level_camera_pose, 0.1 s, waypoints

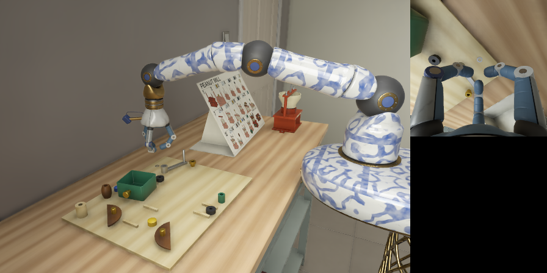R -173 402 944, -3 100 0, 25 0 97, 22, tips 0 -19 132, 17 10 132, -16 10 132. Base. Camera 475, -1 35 94, 100 2 0
R457600486497600500525500597022t500500500i500500500m500500500 B500500500

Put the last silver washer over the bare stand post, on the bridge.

R456606486496600501525500597022t500499500
